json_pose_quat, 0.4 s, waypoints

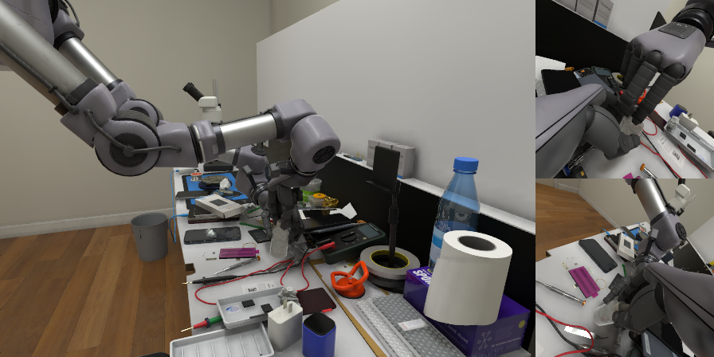R 540 -111 88, 0 0 -100, -15 99 0, 14, tips 18 30 124, 22 61 126, 5 58 125, -11 40 59, -27 38 54. L 540 -104 47, -36 -79 -50, -91 42 -1, 31, tips 22 -24 124, 23 -71 126, 5 -68 125, -12 -43 56, -28 -40 50. Base. Camera 319 -733 378, 28 92 -28, 96 -29 -1
{"right": {"position": [0.540, -0.111, 0.088], "rotation": [0.001, -0.074, 0.997, -0.001], "gripper": 0.014, "thumb": [0.018, 0.030, 0.124], "index": [0.022, 0.061, 0.126], "middle": [0.005, 0.058, 0.125], "ring": [-0.011, 0.040, 0.059], "little": [-0.027, 0.038, 0.054]}, "left": {"position": [0.540, -0.104, 0.047], "rotation": [0.420, 0.465, -0.730, 0.273], "gripper": 0.031, "thumb": [0.022, -0.024, 0.124], "index": [0.023, -0.071, 0.126], "middle": [0.005, -0.068, 0.125], "ring": [-0.012, -0.043, 0.056], "little": [-0.028, -0.040, 0.050]}, "base": [0.000, 0.000, 0.000]}

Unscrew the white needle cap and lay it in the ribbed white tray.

{"right": {"position": [0.539, -0.111, 0.088], "rotation": [0.001, -0.413, 0.911, 0.002], "gripper": 0.001, "thumb": [0.014, 0.045, 0.120], "index": [0.021, 0.050, 0.122], "middle": [0.005, 0.053, 0.122], "ring": [-0.011, 0.041, 0.057], "little": [-0.027, 0.039, 0.051]}, "left": {"position": [0.536, -0.103, 0.041], "rotation": [0.423, 0.466, -0.730, 0.267], "gripper": 0.016, "thumb": [0.024, -0.071, 0.099], "index": [0.020, -0.043, 0.116], "middle": [0.005, -0.048, 0.118], "little": [-0.027, -0.039, 0.051]}}
